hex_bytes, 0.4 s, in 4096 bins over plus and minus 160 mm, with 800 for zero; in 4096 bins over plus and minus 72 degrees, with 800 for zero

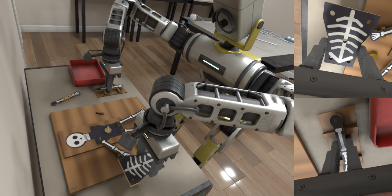R -77 466 671, 0 100 0, -50 0 87, 13. L 76 411 292, 0 100 1, -49 -1 87, 55. Base. Camera 483, 11 59 80, 98 -18 0

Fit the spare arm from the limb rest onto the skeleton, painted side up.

8137E26BE7FF7FF772FFF800800800800800800977800800800
